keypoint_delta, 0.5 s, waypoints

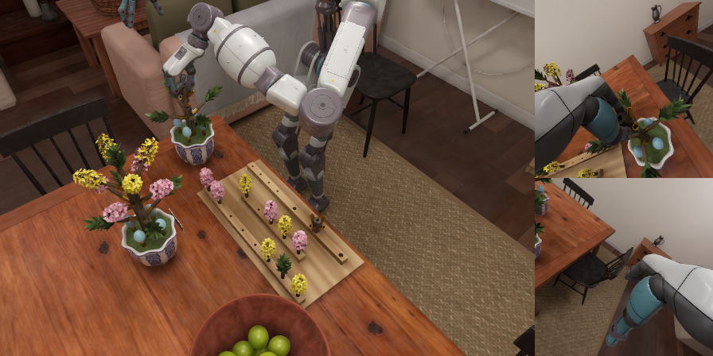R -495 752 1497, 0 100 0, -75 0 -66, 119, tips 21 -14 152, 30 130 154, 6 130 155. L -290 793 1068, -1 100 2, 77 0 64, 12, tips 21 -34 153, 24 -78 156, 9 -55 84. Base. Camera 1866, -1 76 65, 100 1 0

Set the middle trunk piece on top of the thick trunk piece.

R500499501500501499500500499 L500520501491500491509500506t501496499i500506499m500500500 B500500500
